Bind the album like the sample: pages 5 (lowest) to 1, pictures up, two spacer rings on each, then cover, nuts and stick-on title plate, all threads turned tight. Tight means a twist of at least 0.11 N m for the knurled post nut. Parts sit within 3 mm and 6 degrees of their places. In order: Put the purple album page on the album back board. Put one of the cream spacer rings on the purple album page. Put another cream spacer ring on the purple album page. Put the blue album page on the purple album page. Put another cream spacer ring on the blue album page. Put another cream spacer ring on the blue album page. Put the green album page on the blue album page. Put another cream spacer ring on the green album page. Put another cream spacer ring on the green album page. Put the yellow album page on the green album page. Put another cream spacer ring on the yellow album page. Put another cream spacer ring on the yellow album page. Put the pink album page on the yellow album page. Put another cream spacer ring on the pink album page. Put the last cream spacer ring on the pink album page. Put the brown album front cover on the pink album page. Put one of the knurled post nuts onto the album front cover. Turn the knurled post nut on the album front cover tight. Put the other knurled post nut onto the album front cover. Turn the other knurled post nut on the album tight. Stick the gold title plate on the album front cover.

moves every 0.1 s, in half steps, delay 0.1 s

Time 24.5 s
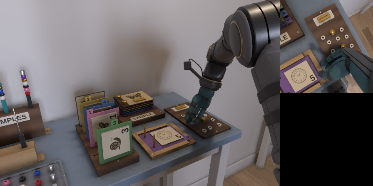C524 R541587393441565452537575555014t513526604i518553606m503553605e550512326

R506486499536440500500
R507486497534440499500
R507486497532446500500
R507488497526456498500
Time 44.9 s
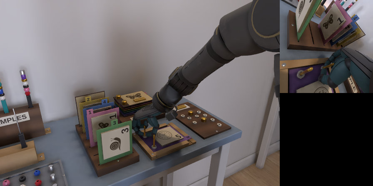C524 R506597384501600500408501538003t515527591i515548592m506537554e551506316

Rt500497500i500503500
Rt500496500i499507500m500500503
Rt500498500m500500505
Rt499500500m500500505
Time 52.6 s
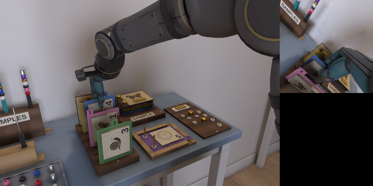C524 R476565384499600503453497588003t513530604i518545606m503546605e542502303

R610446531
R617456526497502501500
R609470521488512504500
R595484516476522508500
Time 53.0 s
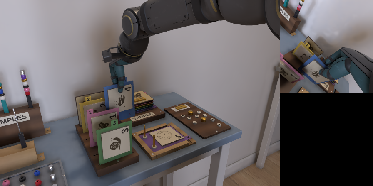C524 R493556389498600502454497589003t513530604i518545606m503546605e549500299

R579494512466534511500
R565500510458540513500
R558504508454546515500
R553510507451546515500
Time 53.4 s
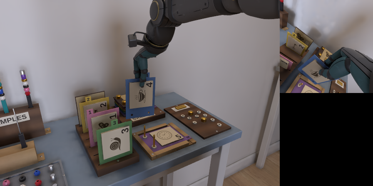C524 R506555390491598484471513595003t513530604i518545606m503546605e550500302

R553512507451546515500
R552516506451546515500
R550518505451546515500
R548522501451546515500
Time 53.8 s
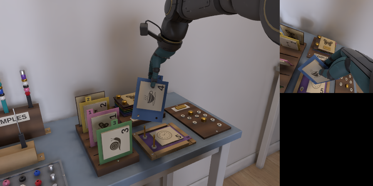C524 R514557390475589462494538592003t513530604i518545606m503546605e549503309

R546524500451546515500
R544528499451546515500
R542530499451546515500
R539532500451546515500
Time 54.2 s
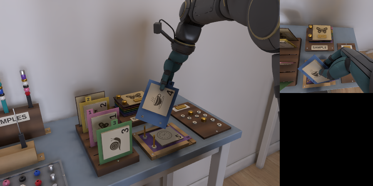C524 R521561390456573448512562577003t513530604i518545606m503546605e549506316

R536536497451546515500e500524543
R533538498451546515500
R529540496451546515500
R527542496451546515500
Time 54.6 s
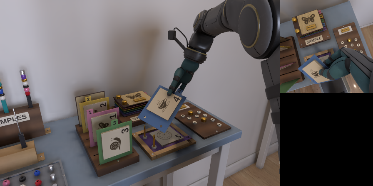C524 R526566389436553445523582552003t513530604i518545606m503546605e550510323

R525546495452544514500
R519548496455540513500
R512548496466532511500
R509544497478522507500
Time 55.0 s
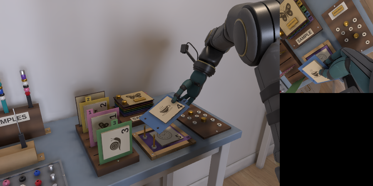C524 R529573389419533451525594521003t513530604i518545606m503546605e551514329

R504532498
R503516499494504501500
hold
hold
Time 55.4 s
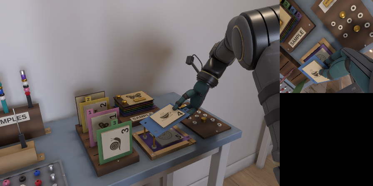C524 R530578389415527455524596513003t513530604i518545606m503546605e552515331

hold
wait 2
R498504499502504501500
R498510499502506501500
R498514499
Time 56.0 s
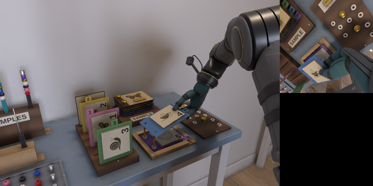C524 R530578388414527456524596512003t513530604i518545606m503546605e552515330

R500516500
R500518500
R500520500
R502526501
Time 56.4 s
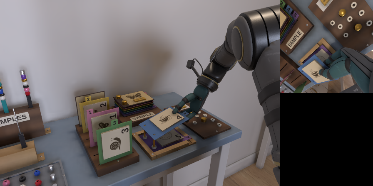C524 R530581388414527457524596512003t513530604i518545606m503546605e552515331

R502532501
R502538501
R500538500
R500528500
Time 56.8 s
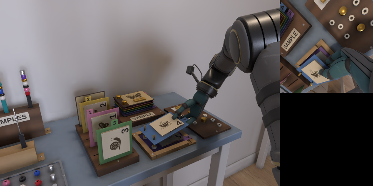C524 R530587389414527457524596512003t513530604i518545606m503546605e552517333

hold
hold
hold
hold
Rt500506499i500496499m500499500
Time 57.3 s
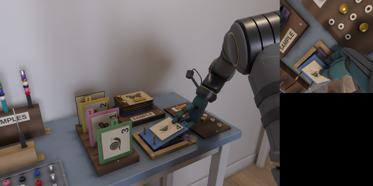C524 R530589388414527457524596512003t513530604i518545606m503546605e552518333

Rt501500500i500499500m500499500
Rt500499500i500501500m500501500
Rt500498500i500501500m500502500
Rt500498499i500502499m500503499
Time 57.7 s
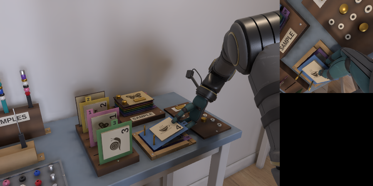C524 R530589389414527457524596512007t513528605i518547606m503548605e552518333

Rt500497500i500503500m500503500
Rt500497500i500504500m500504500
Rt500499500
hold
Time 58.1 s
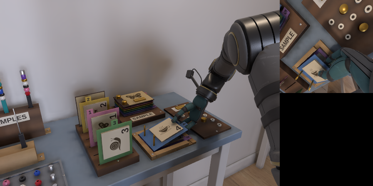C524 R530589389414527457524596512013t513526605i518550606m503551605e552518333

hold
R505500503503500495500
R512498508509500487500
R521498512514500476500
R527498513517500468500
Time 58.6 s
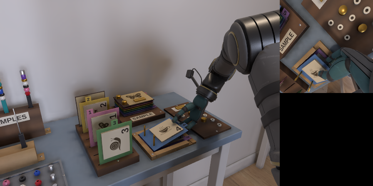C524 R531589389415532458528595515013t513526604i518551606m503552605e551517332

R530498516517500463500
R530498516519500465500
R528494516516498472500
R525490517514496483500
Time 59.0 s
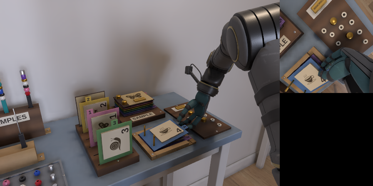C524 R536590392423552463546586524013t513526604i518551606m503552605e549514328

R520488516513484492500
R516488516519470496500i500502500
R510488514526454498500
R504488512533446498500
